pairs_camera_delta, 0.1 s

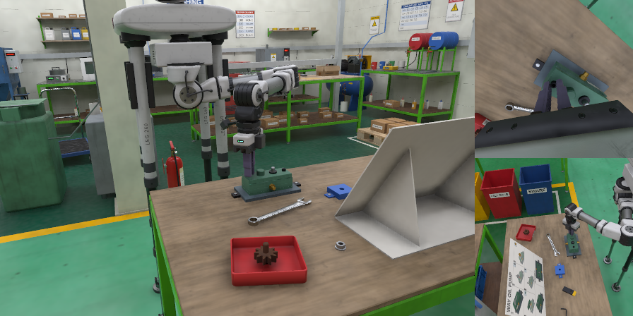R 35 39 964, 3 95 31, 42 -30 86, 12. Base. Camera 414, -3 -95 -31

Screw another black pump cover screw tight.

position x=+0 y=+0 z=+1 rotation rx=+0.9 ry=+27.6 rz=+9.1 grip=-11 | base forward=+0 left=+0 turn_left=+0.0
